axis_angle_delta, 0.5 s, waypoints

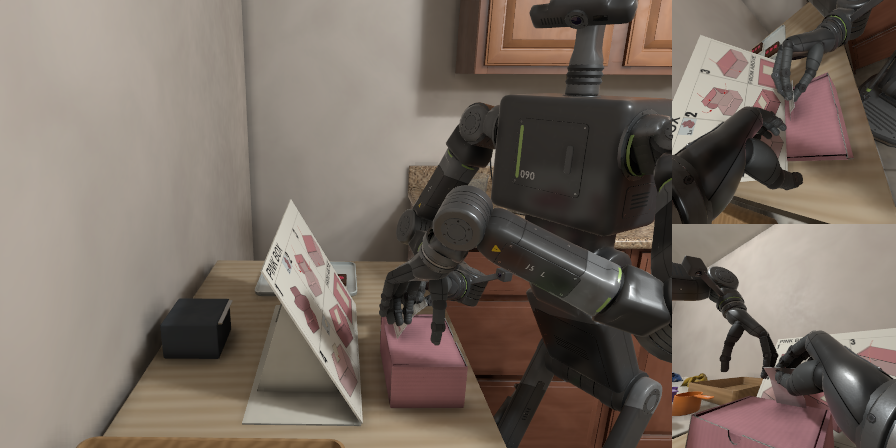R 376 -1 141, 83 50 -25, 45 -31 84, 0, tips 15 42 123, 21 54 125, 4 52 125, -13 49 121, -27 51 110. L 440 76 144, 10 10 -99, 9 99 11, 73, tips 15 -3 124, 21 -91 126, 4 -90 126, -12 -91 122, -28 -92 108. Base. Camera 926 634 540, -48 -82 -29, -86 50 0

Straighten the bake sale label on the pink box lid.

right position: -1.1 0.7 -1.8; thumb: 0.1 0.9 -0.3; index: 0.0 -0.7 -0.3; middle: 0.0 -0.6 -0.3; ring: 0.0 0.0 0.0; little: 0.0 0.0 0.0
left position: -1.8 -2.2 -1.6; rotation: -0.04 -0.20 0.98 6.7; gripper: 7.2; thumb: 0.0 -0.1 0.0; index: 0.0 0.0 0.0; middle: 0.0 0.0 0.0; little: 0.0 0.0 0.0
base: 0.0 0.0 0.0
